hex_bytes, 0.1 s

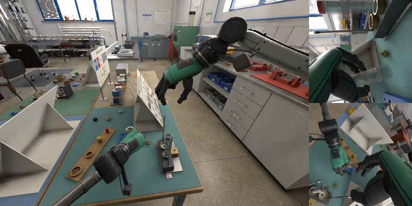R 59 199 326, -6 98 17, -100 -5 -6, 36, tips 15 21 124, 24 73 126, 6 73 125, -10 41 66, -22 39 59. L -92 439 361, -31 61 73, -86 15 -49, 26, tips 15 -25 124, 24 -66 126, 6 -66 125, -10 -42 56, -22 -41 51. Base. Head -8 29. Camera 540, 1 54 84, 100 -1 0

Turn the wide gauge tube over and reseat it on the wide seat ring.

8008008008008008009F180080080080080080080080080080080080080080080080E80280A7E376085AE1B800800800800800800800800800800800800800800800800800800800800
